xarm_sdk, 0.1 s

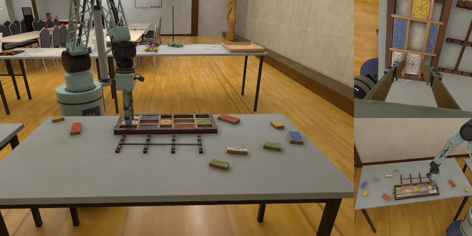R 599 -20 51, 0 0 -100, 72 -69 0, 64. Base. Camera 1622 -699 585, -65 65 -41, 71 71 0
arm.set_servo_cartesian([599.1, -20.5, 51.2, 180.0, 0.3, 46.0])
arm.set_gripper_position(310)
base.move(0.0, 0.0, 0.0)

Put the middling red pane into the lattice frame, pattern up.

arm.set_servo_cartesian([595.1, -25.5, 61.0, 179.9, 0.3, 44.2])
arm.set_gripper_position(281)
base.move(0.1, 0.0, 0.0)
